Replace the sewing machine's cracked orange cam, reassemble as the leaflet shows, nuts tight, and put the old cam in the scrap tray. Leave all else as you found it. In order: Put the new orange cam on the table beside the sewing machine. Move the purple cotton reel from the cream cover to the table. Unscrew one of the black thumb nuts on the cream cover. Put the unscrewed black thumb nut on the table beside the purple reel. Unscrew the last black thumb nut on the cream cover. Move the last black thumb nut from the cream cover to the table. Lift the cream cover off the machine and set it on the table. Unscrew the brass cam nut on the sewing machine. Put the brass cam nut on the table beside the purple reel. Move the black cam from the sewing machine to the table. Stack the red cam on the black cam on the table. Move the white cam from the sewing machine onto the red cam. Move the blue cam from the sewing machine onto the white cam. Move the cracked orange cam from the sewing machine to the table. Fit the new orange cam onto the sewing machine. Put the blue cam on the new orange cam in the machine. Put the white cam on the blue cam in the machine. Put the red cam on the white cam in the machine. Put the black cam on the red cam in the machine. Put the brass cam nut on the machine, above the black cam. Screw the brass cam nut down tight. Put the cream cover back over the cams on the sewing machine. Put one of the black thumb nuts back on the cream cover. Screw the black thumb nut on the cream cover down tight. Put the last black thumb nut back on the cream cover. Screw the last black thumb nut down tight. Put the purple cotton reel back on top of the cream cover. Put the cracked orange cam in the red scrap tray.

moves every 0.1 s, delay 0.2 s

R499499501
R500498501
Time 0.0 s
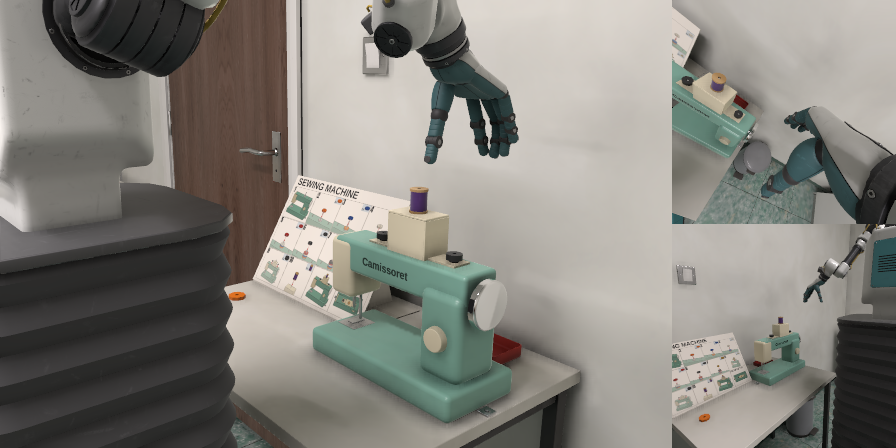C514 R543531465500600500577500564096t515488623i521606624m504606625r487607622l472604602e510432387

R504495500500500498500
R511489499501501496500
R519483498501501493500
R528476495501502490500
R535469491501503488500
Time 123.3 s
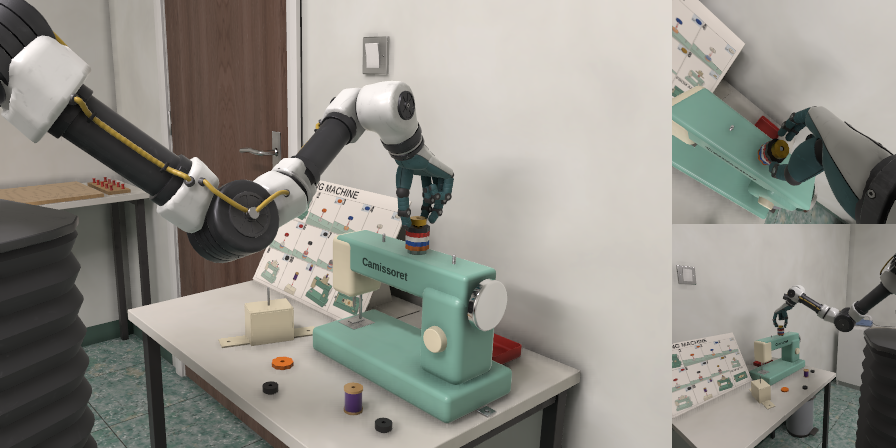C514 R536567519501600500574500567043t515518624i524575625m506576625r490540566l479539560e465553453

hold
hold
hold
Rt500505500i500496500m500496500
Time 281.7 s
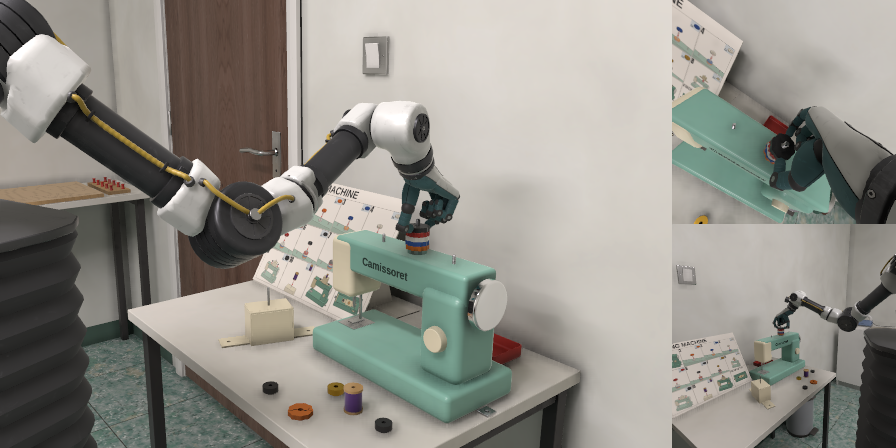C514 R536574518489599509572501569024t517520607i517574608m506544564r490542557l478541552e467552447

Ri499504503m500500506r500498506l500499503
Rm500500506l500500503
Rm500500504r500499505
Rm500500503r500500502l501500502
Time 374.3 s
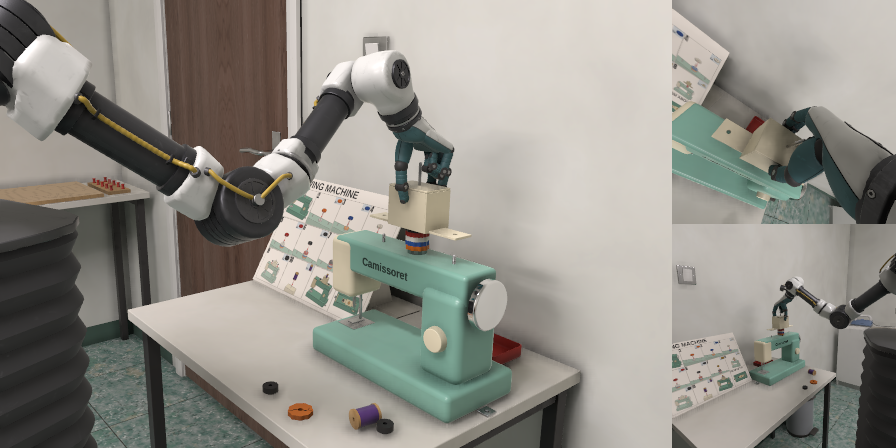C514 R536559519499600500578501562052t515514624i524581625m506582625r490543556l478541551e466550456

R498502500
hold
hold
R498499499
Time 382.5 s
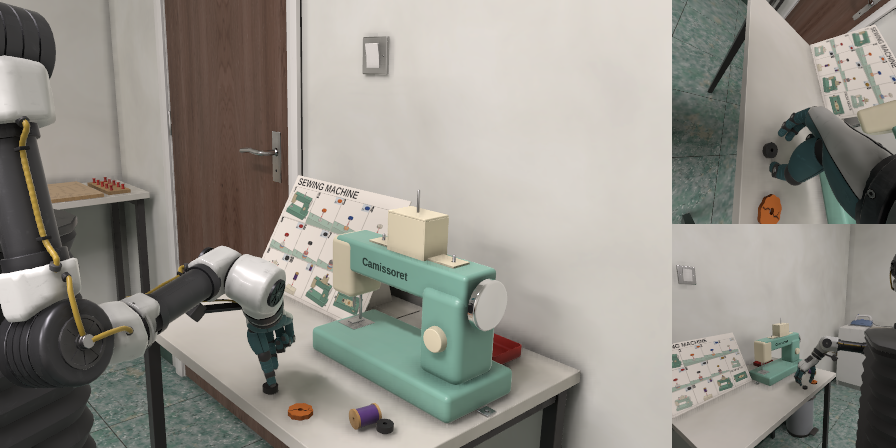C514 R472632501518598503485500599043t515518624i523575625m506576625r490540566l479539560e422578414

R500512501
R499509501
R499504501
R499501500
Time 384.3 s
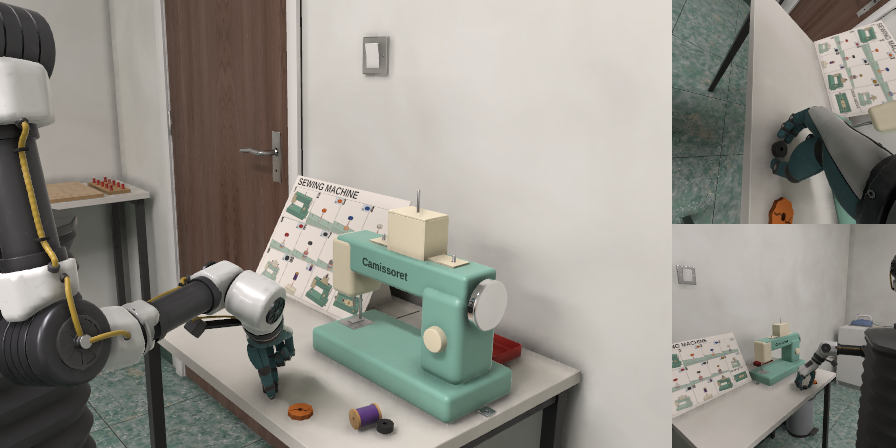C514 R472637501518598503485500599031t515524624i524571625m506569625r490540566l479539560e421579415

Rt500504500i500494500m500495500
Rt500499500i500494500m500499500
Rt500499500i500494500
Ri500493499m500501499
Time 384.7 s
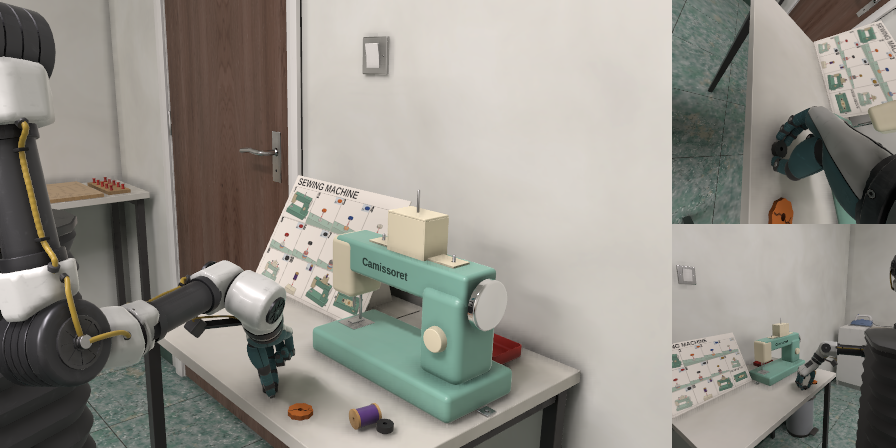C514 R472637501517598503485500599024t515527625i524566626m506565626r490540566l479539560e421579415

hold
Rt501508499i499497499m500496499l500500499
Rt501514496i499495498m500494498r500500497l501500497
Rt502518496i498494498m500492498
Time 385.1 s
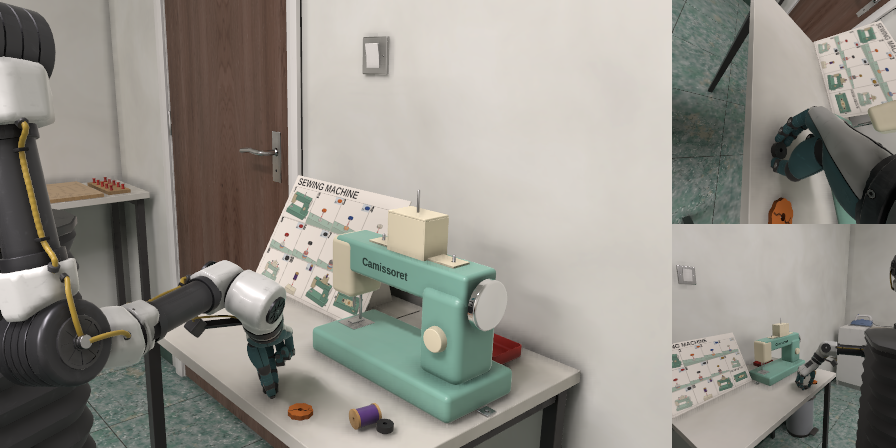C514 R472637501517598503485500599024t515524625i524562626m506565625r490540566l479539560e421579415

Rt501516496r500500497
Ri499492498r500500497l501500497
Rt501514496
Rr500500497
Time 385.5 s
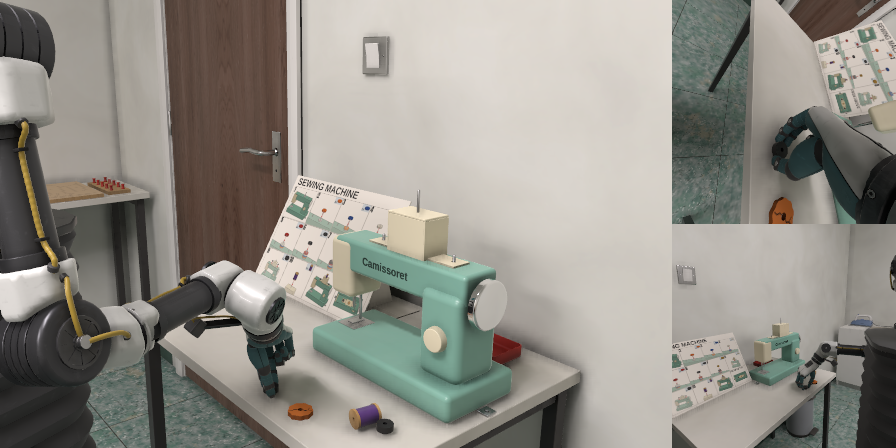C514 R472637501517598503485500599020t515528624i524562626m506564625r490540562l479539556e421579415

Rm499492497r500500497l500500498
hold
R499499500
R500496500r500501498l500501498
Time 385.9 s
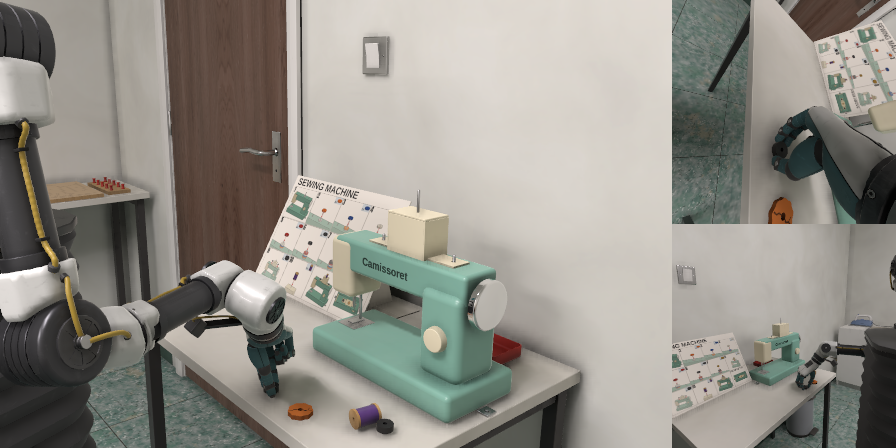C514 R472637501518598503485500599020t515528624i524562626m506563625r491540559l479539553e421579415

R501491501t501512497i498494498m500494498
R507487506t501510498i498495499m500495498
R513485512r499501499l500501499
R518487516
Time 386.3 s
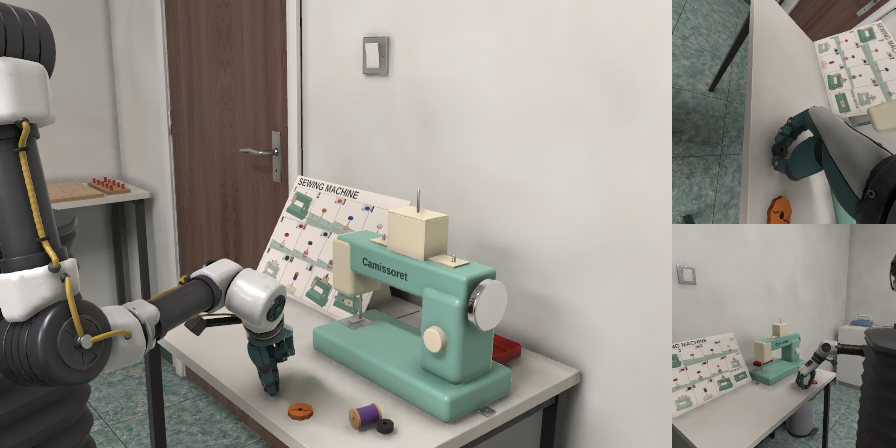C514 R473635502518598503485500599020t515527624i524562626m506563625r491541557l479540552e422578415

R520489517r499501499
R516492513
R509495509
R504497504t501511497r500502499l500501500
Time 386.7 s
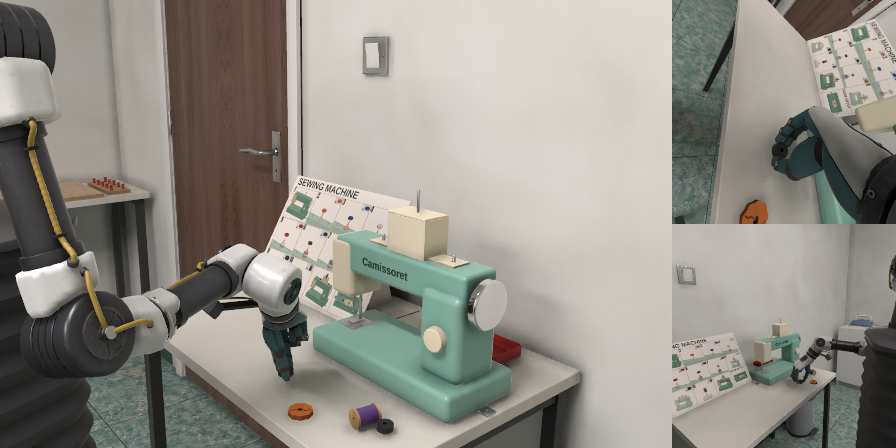C514 R480631507518598503485500599021t515527625i523562626m506563625r490542556l478541551e429578422

hold
hold
hold
R502494503
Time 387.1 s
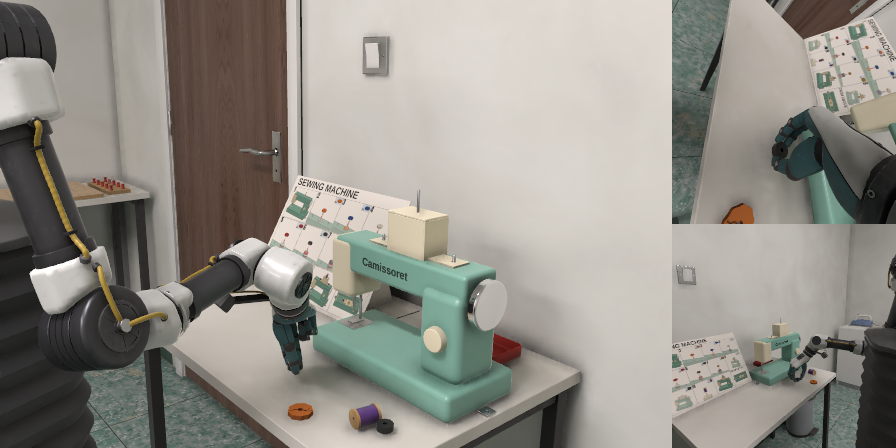C514 R482630509517598503485500599021t515527624i523562626m506563625r490543556l478542551e430578423

R506487506500501500500
R513476511500502501500
R517468515500503501500
R519459517501505501500
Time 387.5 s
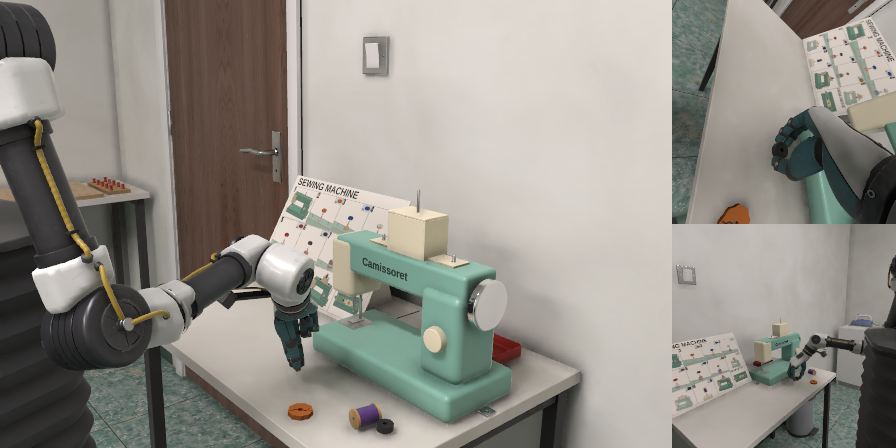C514 R484627510517598503486500599021t515527624i523562626m506563625r490543556l478542551e433577425

R518453517501505500500
R515449515500505500500
R513449514500506501500
R514447514500506501500
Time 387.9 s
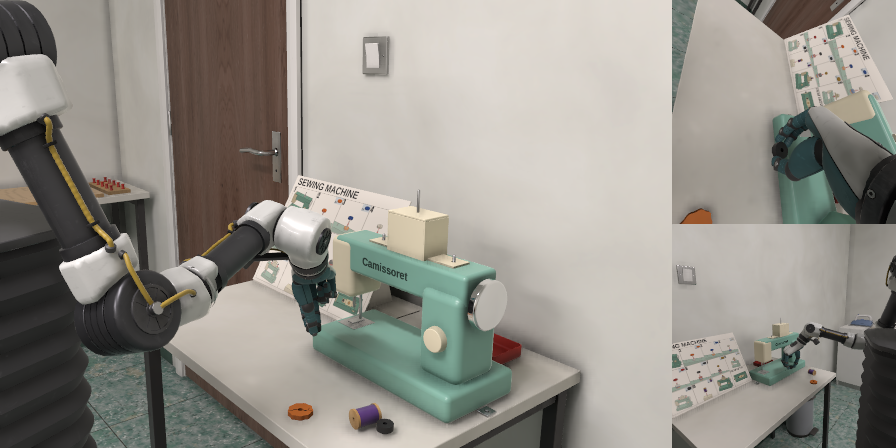C514 R492610517517599502492499600021t515527624i523562626m506563625r490543556l478542551e441574432

R516448514501505501500
R520450515501505500500
R524454515500505500500
R529457517500505500500
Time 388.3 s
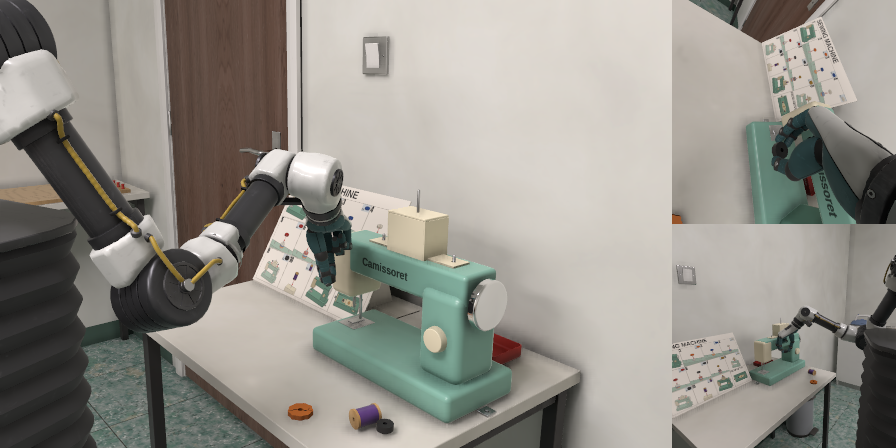C514 R498589523515599502500498600021t515527624i523562626m506563625r490543556l478542551e449569441

R532461519500504500500
R534468519500503500500
R534474518501503500500
R527483514t500512497i499494498m500493497
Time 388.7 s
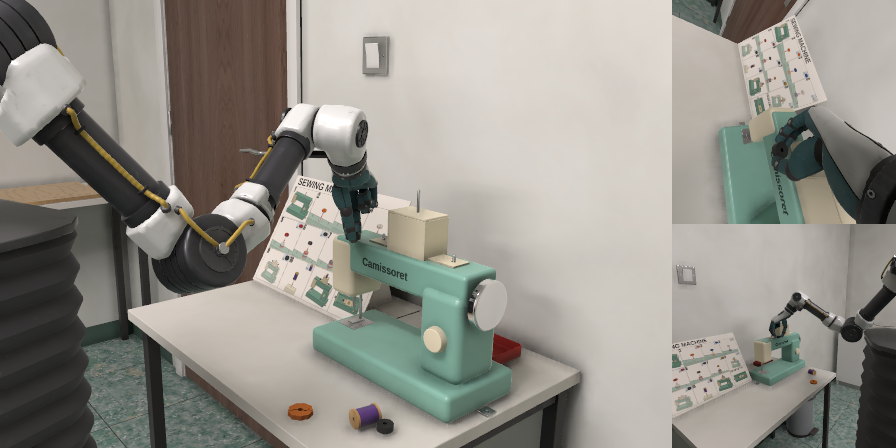C514 R511573530515599501506498600021t515527624i523562626m506563625r490543556l478542551e458558455

R518492509t500514497i499493498
R508504504t500515496i499493497m500492497
R501512501t501510498i500495498m500495498
R498514500
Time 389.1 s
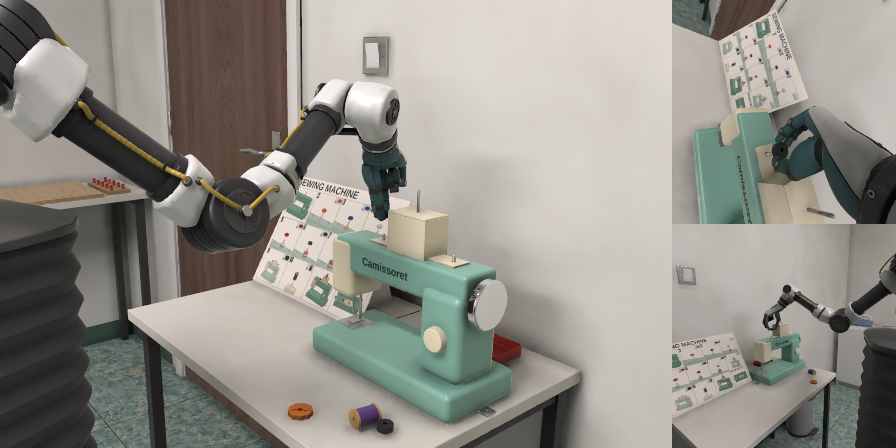C514 R522568536514599501509498600020t514527624i523562626m506563625r490543556l478542551e462552461

R498511500i499496499
R499506500i499496499
hold
hold
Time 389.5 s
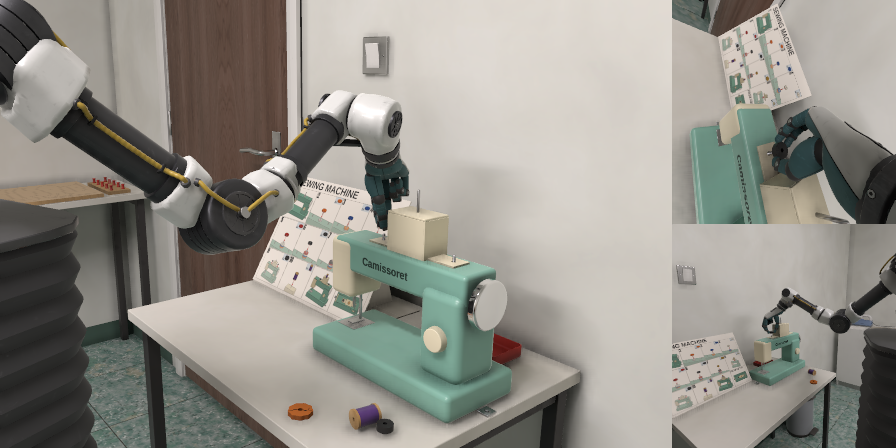C514 R522573536515599501508497600021t514527625i524562625m506563625r490543556l478542551e461553461

R498498499
hold
R498499499
R498500499
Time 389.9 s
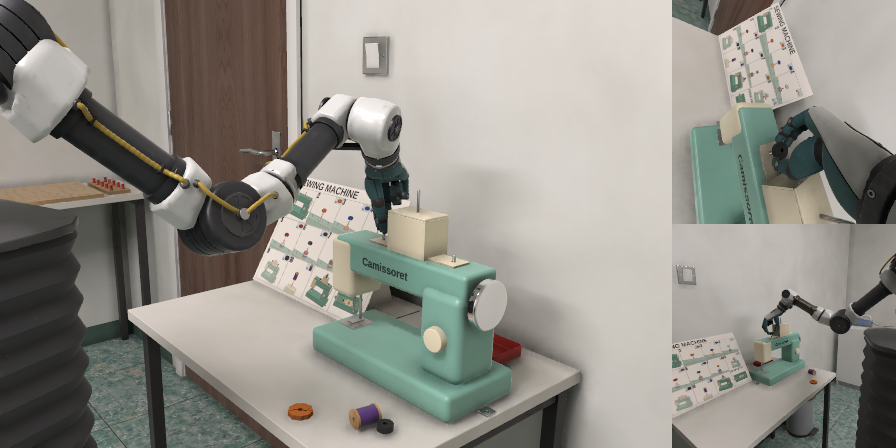C514 R522574536515599501508497600021t514527625i524562626m506563625r490543556l478542551e461554460

R498502498
R499503499
R499504499
R498504500
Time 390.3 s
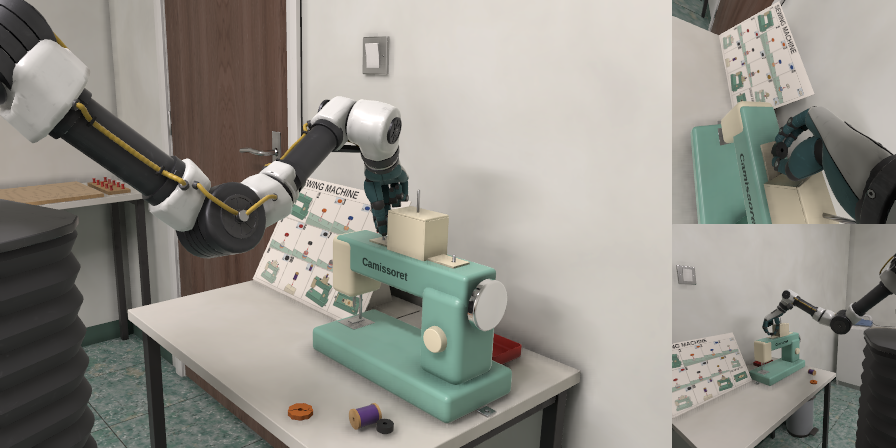C514 R522575536515599501509497600021t514527625i524562626m506563625r490543556l478542551e460554460

R498503500
hold
hold
Rt501505499i500498499m500497499
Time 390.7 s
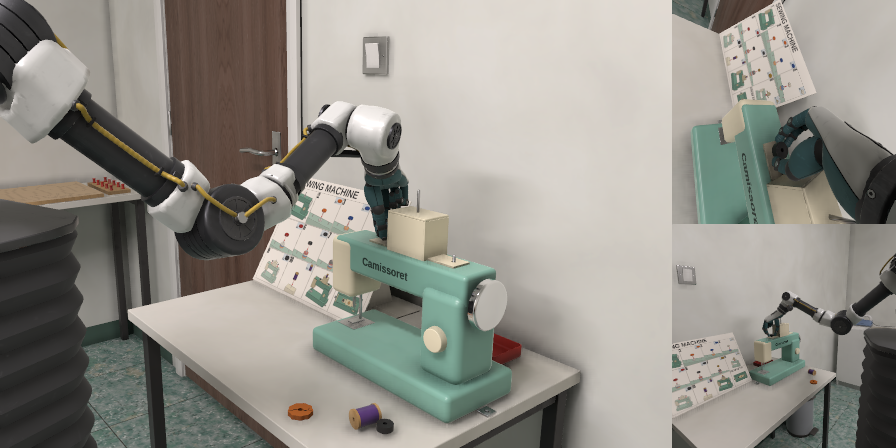C514 R522577536515599501509497600021t514527624i524562626m506563625r490543556l478542551e460555460

Rt500499500i500499500m500499500
Rt500498500i500502500m500502500
Rt500496500i500504500m500504500
Rt500491500i500514500m500511500r500499502l500499501
Rt501488500i500517500m500515500r500496504l500500503
Rt501492500i500512500m500511500r500499505l500499504
Rr500499503l501498506
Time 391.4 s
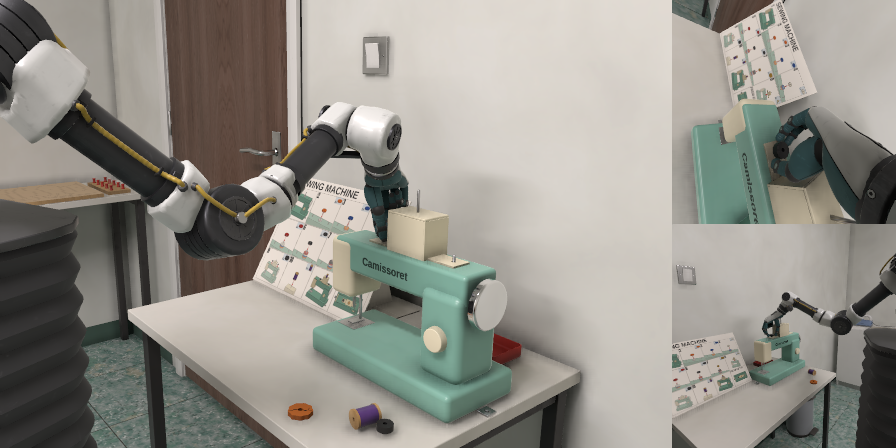C514 R522577536515599501508497600036t514520625i524571626m506571625r490543557l478542551e460555460

Rr500501504
Rm501500500r500500503l500499502
Rr500501503l500500502
Rr500500502
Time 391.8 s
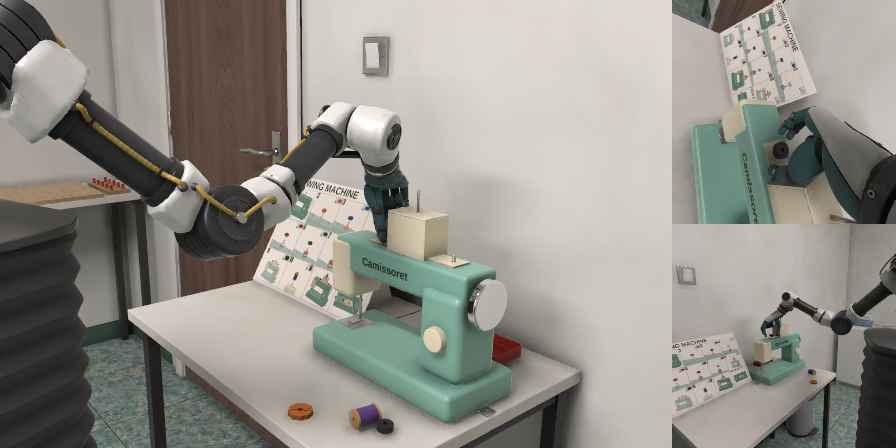C514 R522577536515599501508497600050t515514625i524579626m506579625r490541562l478539557e460555460

Rr500500502
hold
R501498502499499497500r500499501
R506499508497498492500r500499501
R505499512497497491500
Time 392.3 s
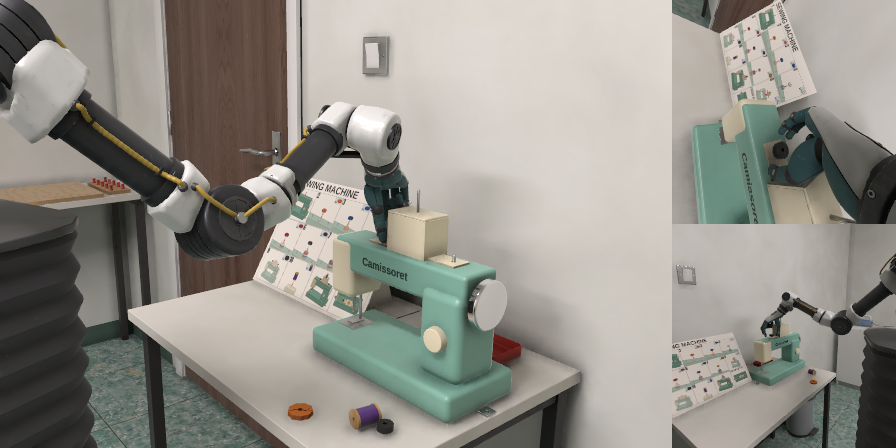C514 R522577536516599501508498600050t515514625i524579626m507579625r490541565l478540559e460554460

R499499511
R494499507l501499501
R490498505
R488498506t502504500
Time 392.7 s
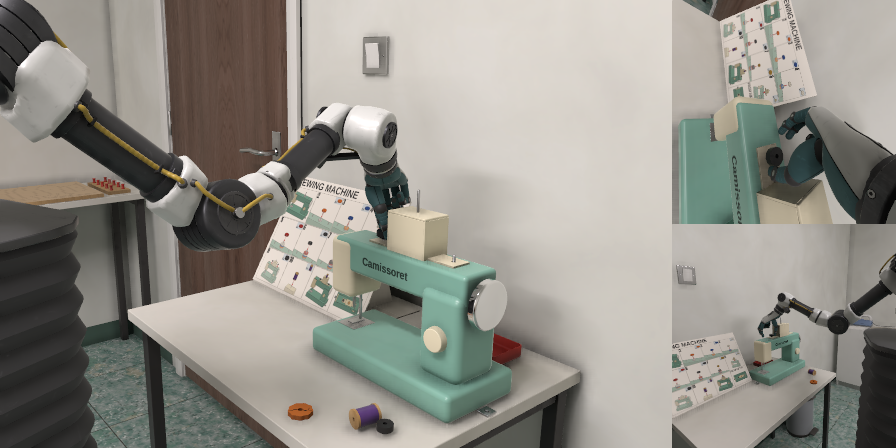C514 R524577540524597499505500600053t513511625i524579626m507579625r490540566l478539559e458554465

R488498508t504506500
R490498511t505508500
R493498514t505512500
R498498514t503515499
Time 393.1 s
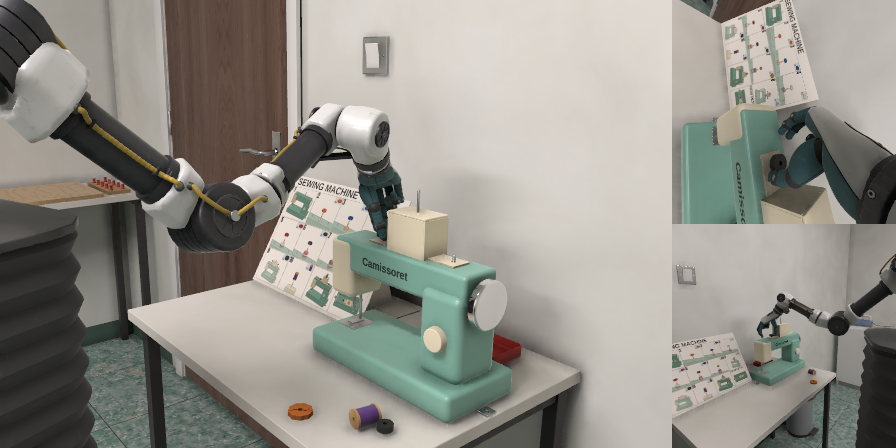C514 R521577542524597498505500600059t514505624i524579626m507579625r490540566l479539560e455554467

R504498513t500518499
R509498509t496517499
R513498504t493512499
R512499497t493505499
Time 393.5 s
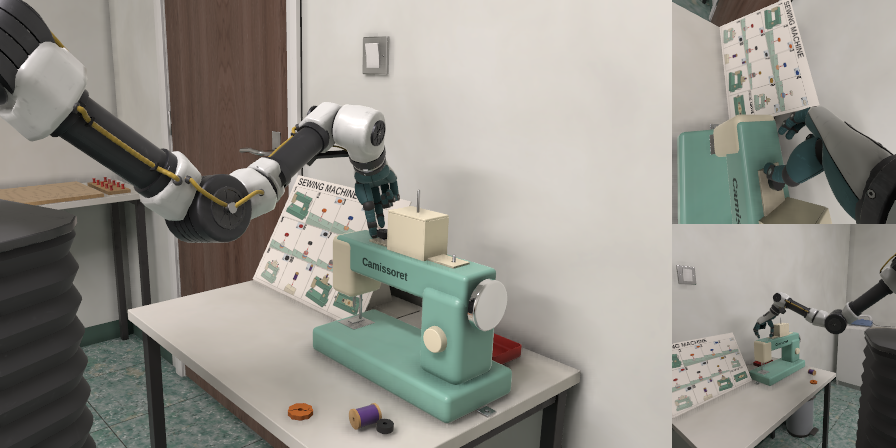C514 R521577547524597499505500600044t520520624i524579626m507579625r490540566l479539560e455551472

R509498492t495499500
R505498489t496495501
R500498488t498492501
R496499488t499488502
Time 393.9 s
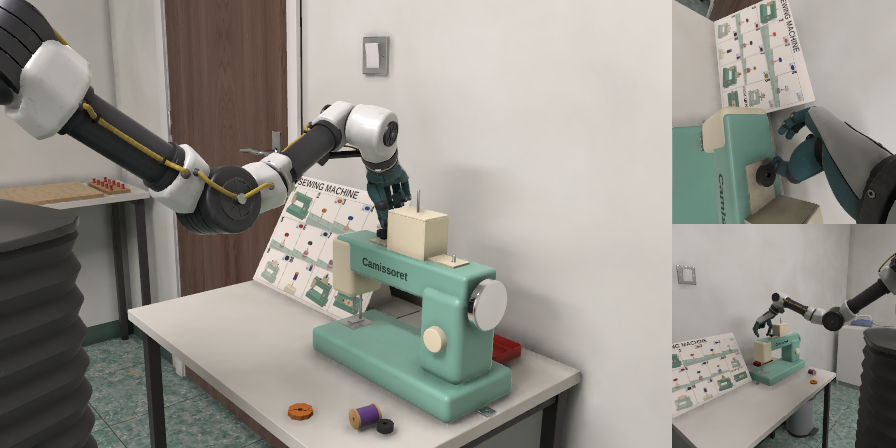C514 R526577545524597499505500600036t513528622i524579626m507579625r490540566l479539560e458550471

R492500488t502485502
R488500491t505483502
R486500495t507485501
R485500501t509490501
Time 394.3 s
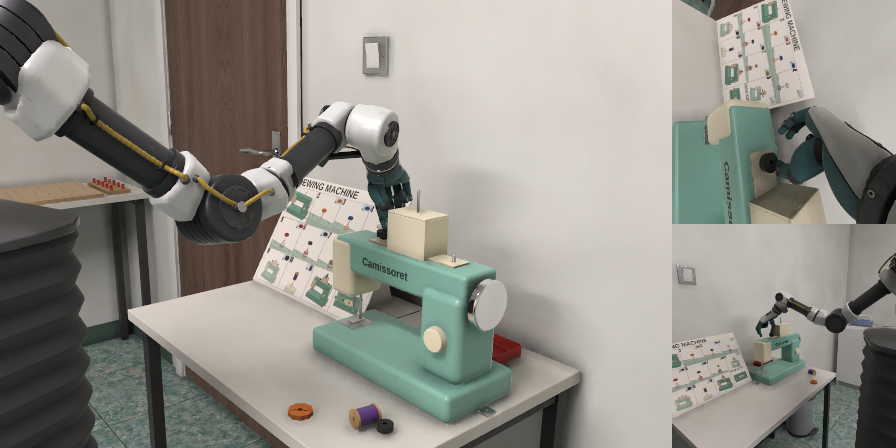C514 R524577541524597499505500600048t508516624i524579626m507579625r490540566l479539560e458553466

R486499507t509497500
R490499510t506502500
R495498512t504505500
R500498511t501508500
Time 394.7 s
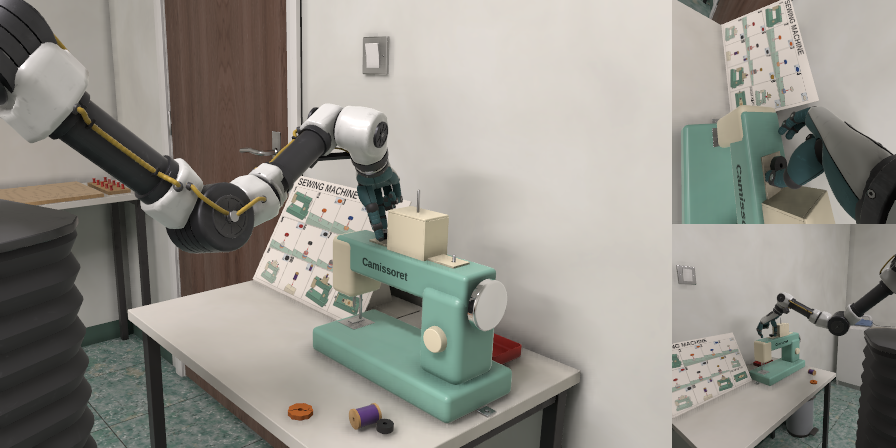C514 R520578542524597499505500600060t518504624i524579626m507579625r490540566l479539560e455555467

R505498510t498510500
R509498507t495512500
R512498503t492512500
R513498498t490512500
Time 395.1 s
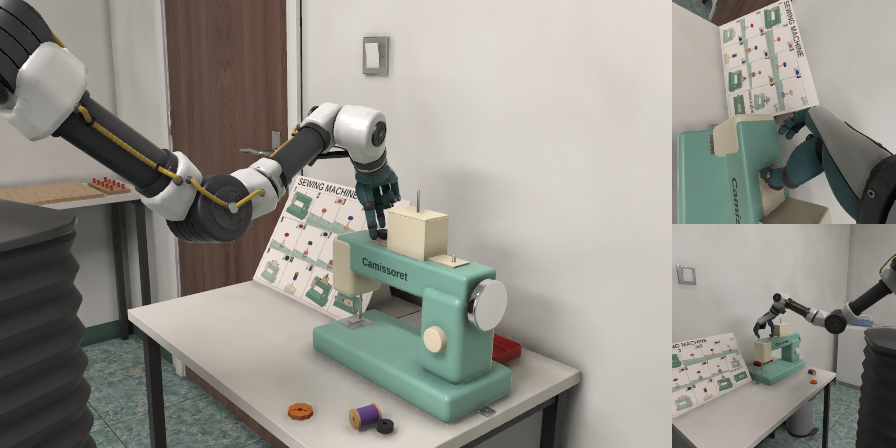C514 R521578547523597498506500600057t526507624i524579626m507579625r490540566l479539560e455551472

R514499494t488511500
R512499489t486504500
R506500485t484496500
R498500484t487491501
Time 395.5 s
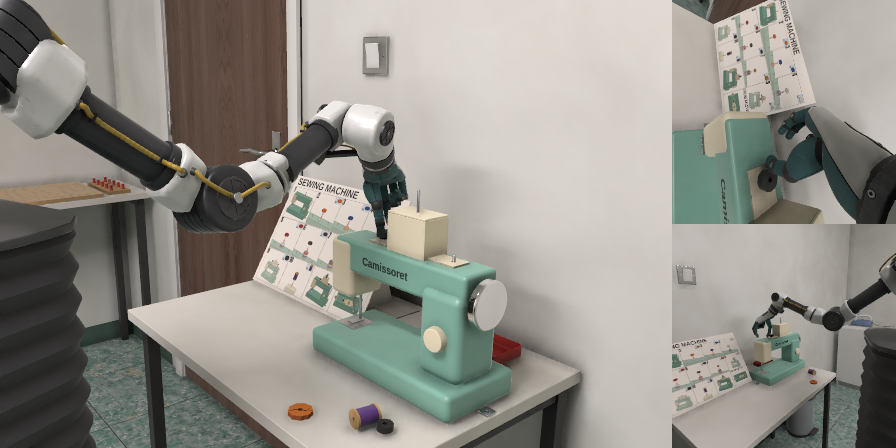C514 R525577546524597499506500600037t519527623i524579626m507579625r490540566l479539560e458549471

R493500485t492487501
R488499490t499485501
R486499496t504488501
R486499502t508492501
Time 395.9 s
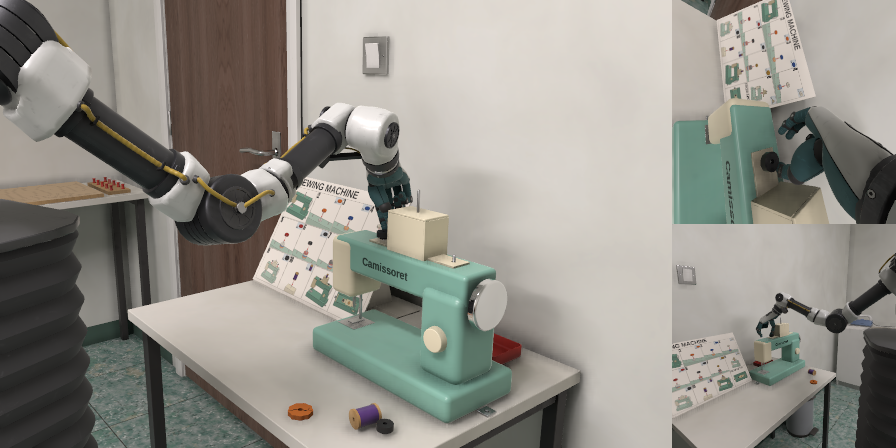C514 R524578541524597499505500600047t504517623i524579626m507579625r490540566l479539560e458553466

R488498506t510497501
R491498510t510502501
R494498512t510507501
R498498513t509512501
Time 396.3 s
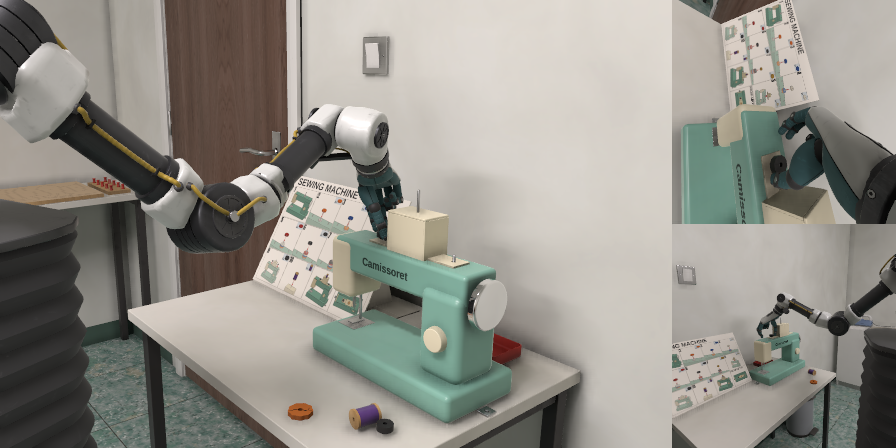C514 R520578542524597499505500600062t510502624i524579626m507579625r490540566l479539560e455555467

R503498513t506516500
R508499509t501519500
R513498504t496517499
R514499498t492514499
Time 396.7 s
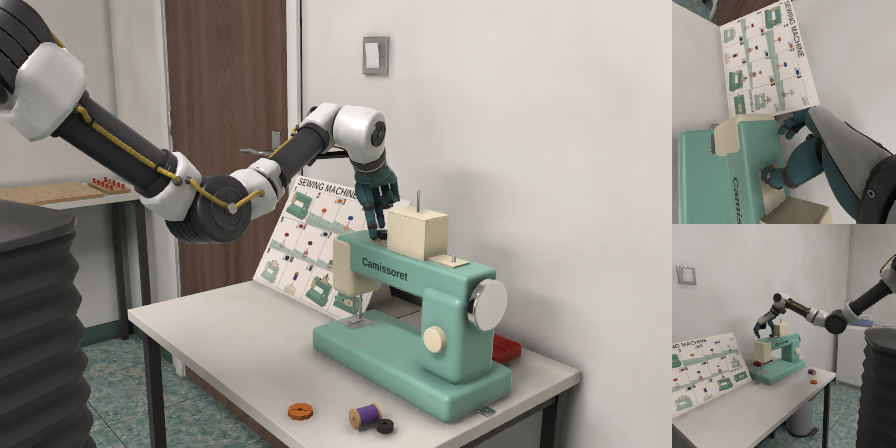C514 R520578547523597499506500600055t525509624i524579626m507579625r490540566l479539560e455552472

R513499493t490507500
R509499489t489500500
R504499486t490494501
R499499485t493489501
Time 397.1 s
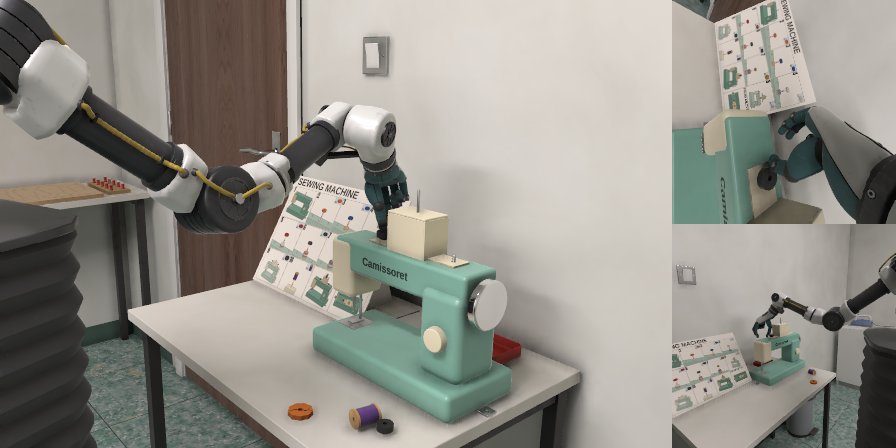C514 R525578546524597499505500600035t516529622i524579626m507579625r490540566l479539560e457550471

R494499486t497485502
R491500490t501482502
R493500494t505482502
Rt508486501
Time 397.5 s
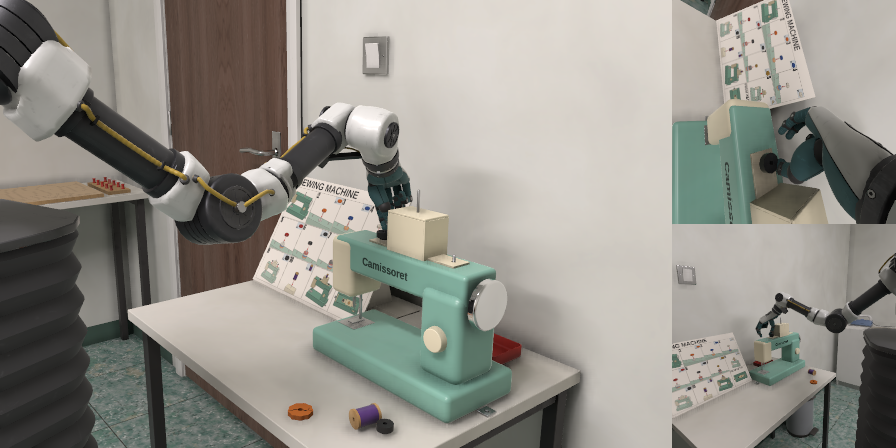C514 R524578541524597499505500600047t506517624i524579626m507579625r490540566l479539560e458553467

Rt509493501
Rt507498500
Rt505501500
Rt504504500
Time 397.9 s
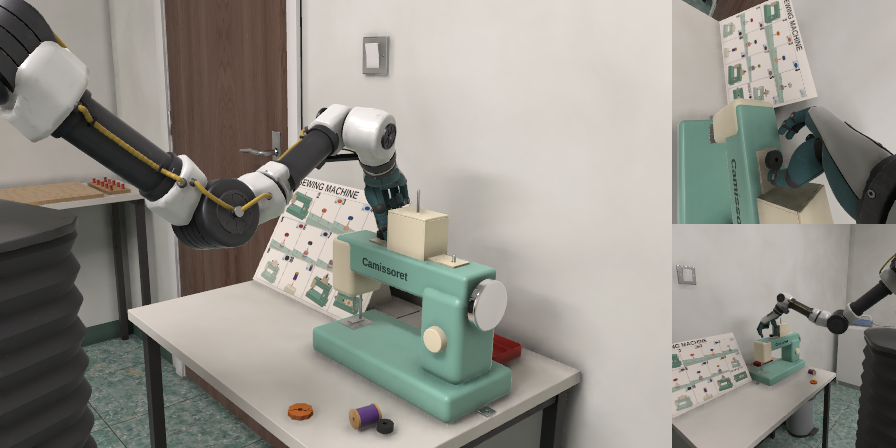C514 R524578541524597499505500600058t514506624i524579626m507579625r490540566l479539560e457553466

R498497500t503506500
R498496500t502507500
Rt502508500
Rt502509500
Rt502510500
Rt502511500
R497497501t502512500
R493497502t501513500
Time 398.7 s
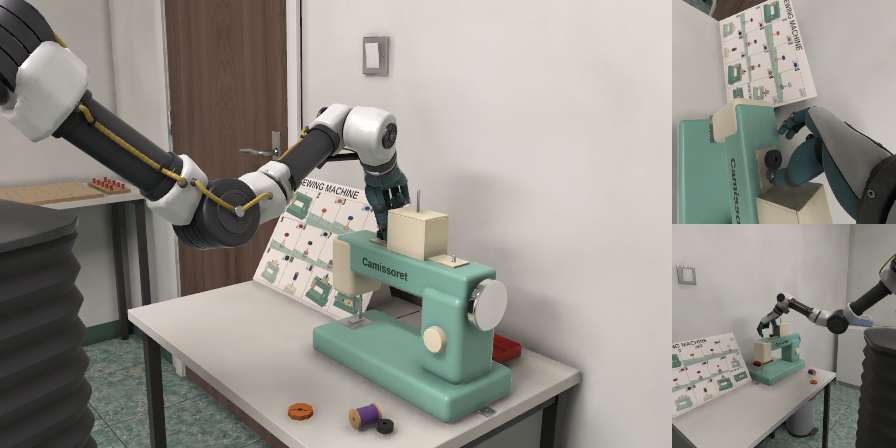C514 R524578540524597499505500600055t516509624i524579626m507579625r490540566l479539560e458553466

R489497503
R487497506t503513499
R487497510t505514499
R491497513t505516499
